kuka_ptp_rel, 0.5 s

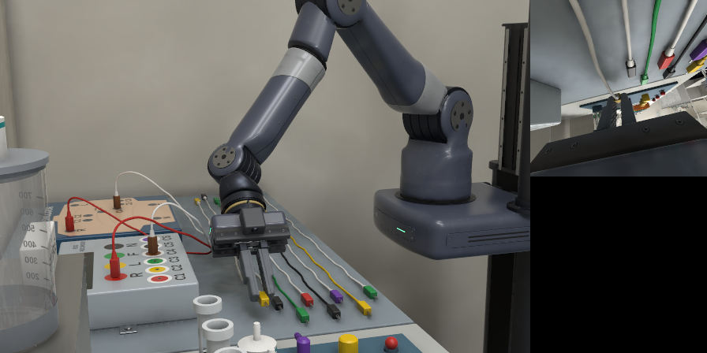R joints -23 58 79 74 48 55, 521 365 901, 0 77 -64, -100 -2 -2, 11. Torso joints 540. Base. Camera 718 1205 1237, -23 -95 -20, -97 24 -2

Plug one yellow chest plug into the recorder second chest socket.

PTP_REL {A1 -2.67, A2 -9.90, A3 -9.36, A4 -38.87, A5 4.69, A6 18.52}
GRIP(0.0)
